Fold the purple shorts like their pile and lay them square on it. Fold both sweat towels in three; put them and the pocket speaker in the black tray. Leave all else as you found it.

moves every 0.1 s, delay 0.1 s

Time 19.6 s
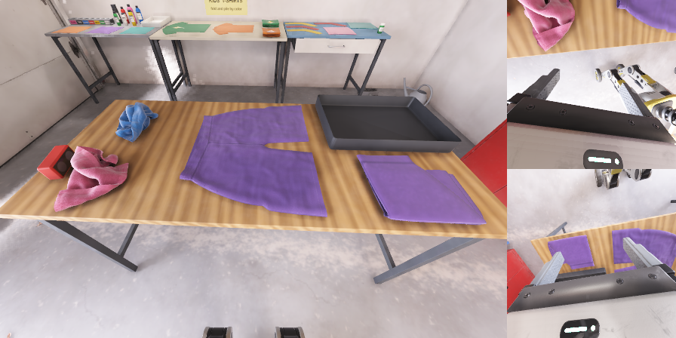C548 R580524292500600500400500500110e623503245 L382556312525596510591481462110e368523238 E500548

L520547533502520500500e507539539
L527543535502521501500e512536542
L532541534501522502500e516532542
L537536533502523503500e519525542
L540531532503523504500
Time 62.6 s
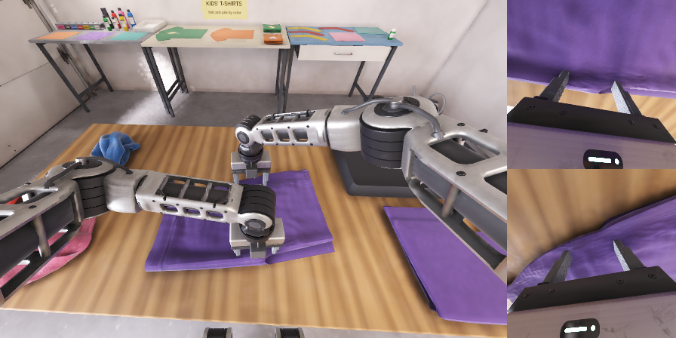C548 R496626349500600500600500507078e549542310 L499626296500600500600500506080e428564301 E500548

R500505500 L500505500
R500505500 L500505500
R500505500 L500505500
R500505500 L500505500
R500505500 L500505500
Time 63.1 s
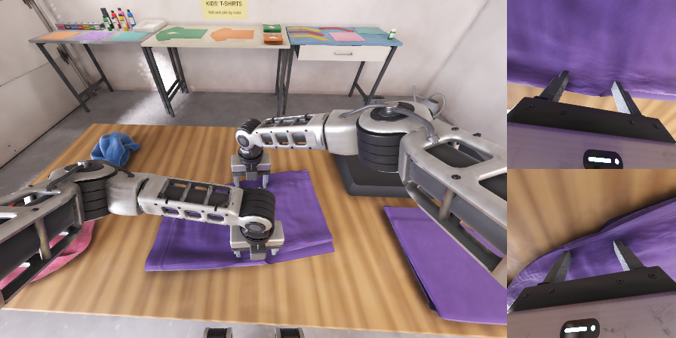C548 R496628349500600500600500507078e549544310 L500628296500600500600500506080e428565300 E500548

R500500500 L500500500
hold
hold
hold
hold
hold
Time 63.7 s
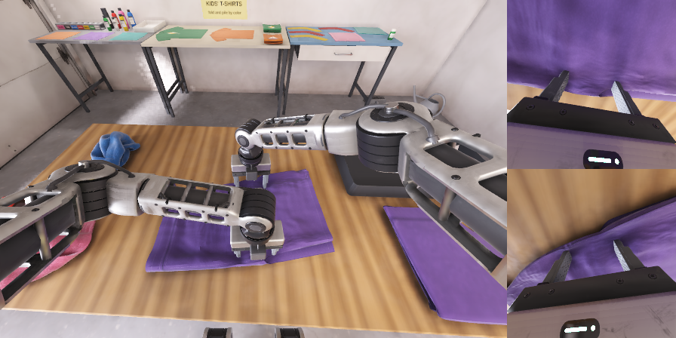C548 R496628349500600500600500507078e549544310 L500628296500600500600500506080e428565300 E500548

R500501500
R500502500 L500501500
L500502500
R500503500
L500502500
R500503500 L500503500
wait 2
R500504500500500500493 L500503500499499500492
hold
L500502500
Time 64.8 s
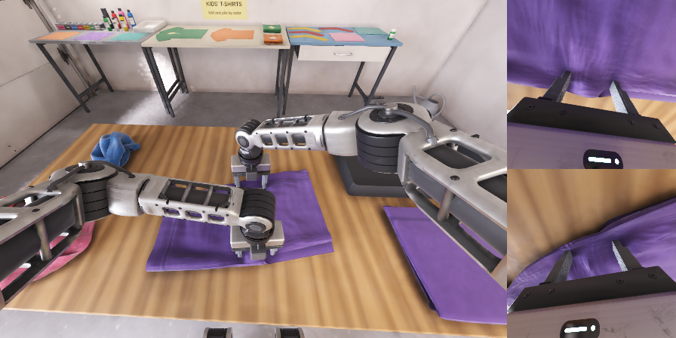C548 R496629350500600500600500507072e549544310 L500629296500600500600500507072e428566300 E500548

hold
R501503500500500500492 L500503500500500500492
hold
hold
R500504500 L500504500
R500504500500500500491 L500504500500500500491
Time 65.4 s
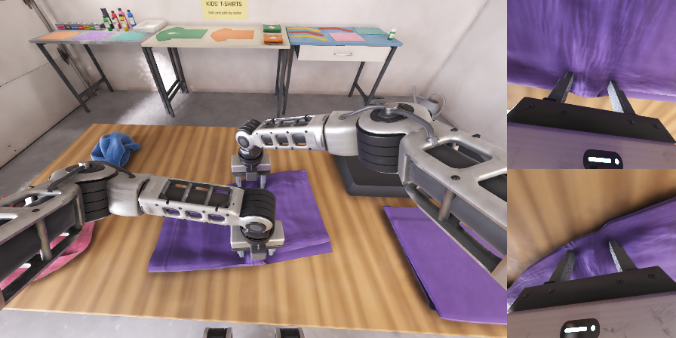C548 R496628350500600500600500507064e549544310 L500628296500600500600500507064e428566300 E500548

hold
R501504500499500500492 L499503500500500500492
hold
R500504499500500500492 L499504500499500500492
hold
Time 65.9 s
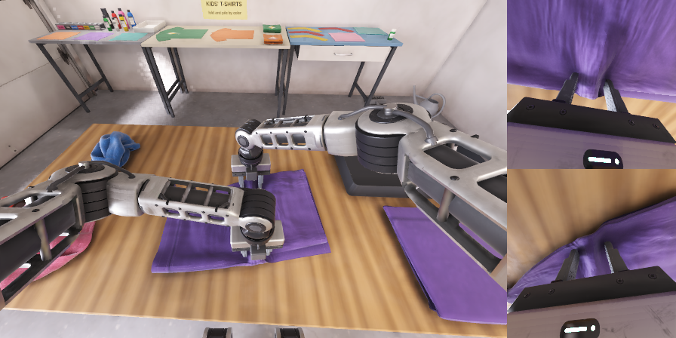C548 R496629350500600500600500507048e548544310 L500628296500600501600500507048e428566300 E500548

R501504500500500500491 L500503500500500500490
L500503500500500500500
R500504500499500500492 L500504500500500500493
hold
R500504499500500500490 L500503500499500500490
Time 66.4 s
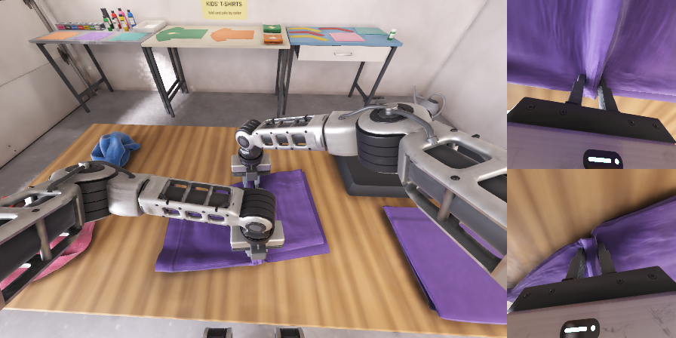C548 R496629350500600500600500507024e548544310 L500629296500600500600500507025e428566300 E500548

hold
R501504500500500500494 L499504500500500500493
hold
R502504500499500500494 L499504500500500500494
R502504500499500500494 L499504500499500500494
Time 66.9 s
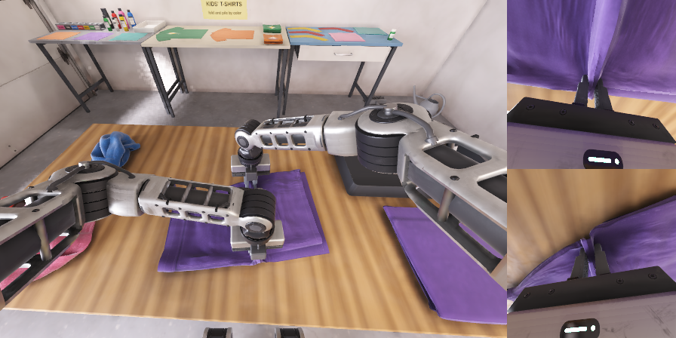C548 R495629350500600501600500507013e548544310 L500628297500600501600500507012e428566300 E500548

R502504500500500500494 L499504499499500500495
R502504500500500499494 L499503499499500500495
R502504500500500499494 L499504499500500501495
hold
R502505500
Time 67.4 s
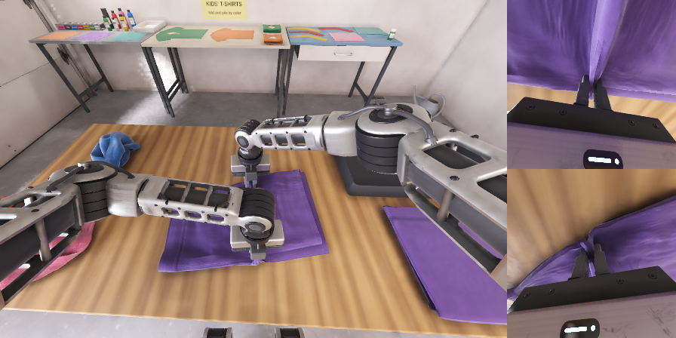C548 R495629349500600500600500507011e548544310 L500629296501600500600499507009e428566300 E500548

L499504500499500500500
hold
hold
R502500500 L498499499
R502495500 L498494499
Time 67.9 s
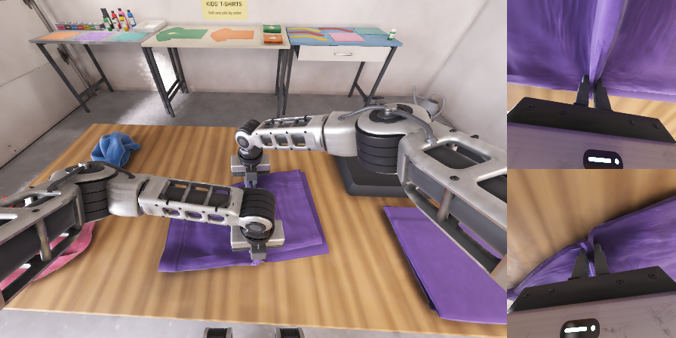C548 R495629350500600501600500507011e548545310 L500629297501600500600499507009e428566300 E500548

R501489500 L499489500
R501484500 L500484500
R501481500 L500482500
R500480500499501500500 L500481500
R499479500 L500479500
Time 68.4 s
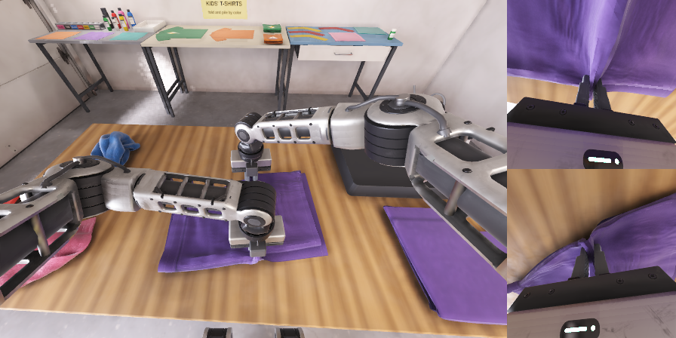C548 R496622349500600500600500507011e551541310 L499622296500600500600500507009e427563301 E500548

R500479500 L500478500
R501479500 L500479500
R500480501e503486501 L501480500
R500481500e502486501 L500482500499500501500
R500483500e501488501 L500483500
